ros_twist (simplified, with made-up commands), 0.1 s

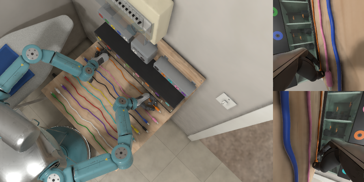R 681 -296 11, 20 -77 -61, 98 21 4, 6, tips 13 32 124, 15 62 125, 6 44 74. L 692 155 11, 35 71 -62, -91 41 -4, 6, tips 14 -32 124, 15 -62 125, 6 -44 74. Base. Camera 419 -418 1486, 17 17 -97, 71 -71 0

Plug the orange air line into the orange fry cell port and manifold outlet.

right_twist: {linear: {x: 0.000, y: 0.000, z: 0.000}, angular: {x: 0.00, y: 0.00, z: 0.00}}
right_gripper: {position: 0.005}
right_thumb: {thumb_x: 0.006, thumb_y: 0.032, thumb_z: 0.002}
right_index: {index_x: 0.010, index_y: -0.028, index_z: 0.002}
right_middle: {middle_x: 0.000, middle_y: 0.000, middle_z: 0.000}
left_twist: {linear: {x: 0.000, y: 0.000, z: 0.000}, angular: {x: 0.00, y: 0.00, z: 0.00}}
left_gripper: {position: 0.005}
left_thumb: {thumb_x: 0.007, thumb_y: -0.033, thumb_z: 0.002}
left_index: {index_x: 0.010, index_y: 0.028, index_z: 0.002}
left_middle: {middle_x: 0.000, middle_y: 0.000, middle_z: 0.000}
cmd_vel: {linear: {x: 0.000, y: 0.000}, angular: {z: 0.00}}
